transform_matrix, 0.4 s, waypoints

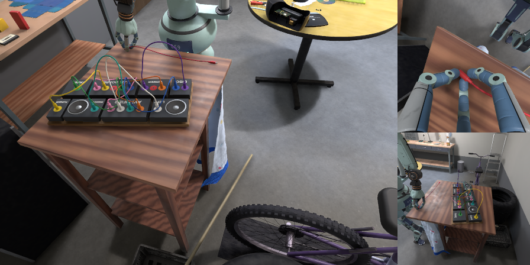R 267 -172 889, -3 -27 -96, 10 96 -27, 14, tips 0 -17 146, 14 8 147, -10 5 147. Base. Camera 1146 456 1478, -60 -21 -77, -27 96 -5
matrix: -0.994 0.102 -0.027 0.267 0.105 0.957 -0.271 -0.172 -0.002 -0.272 -0.962 0.889; gripper: 0.014; thumb: 0.000 -0.017 0.146; index: 0.014 0.008 0.147; middle: -0.010 0.005 0.147
base: 0.000 0.000 0.000

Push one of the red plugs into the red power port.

matrix: -0.993 0.111 -0.036 0.267 0.116 0.954 -0.277 -0.174 0.003 -0.279 -0.960 0.912; gripper: 0.000; thumb: 0.000 -0.012 0.145; index: 0.006 0.004 0.143; middle: -0.005 0.003 0.144
